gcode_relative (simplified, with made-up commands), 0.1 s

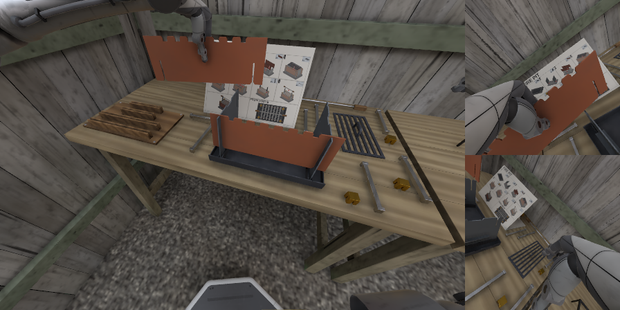R 403 -542 265, 0 0 -100, 100 0 0, 104, tips 9 -10 133, 25 112 135, 7 113 135, -11 113 131. L 671 35 279, 10 -3 -99, -94 33 -10, 0, tips 17 -44 133, 18 -57 136, 6 -57 134, -11 -75 133. Base. Camera 136 -7 425, 69 -5 -72, -7 -100 0

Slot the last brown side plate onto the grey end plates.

T2 G91 G1 X-5.7 Y-22.5 Z2.5 A0.0 B0.0 C0.0 S0.2
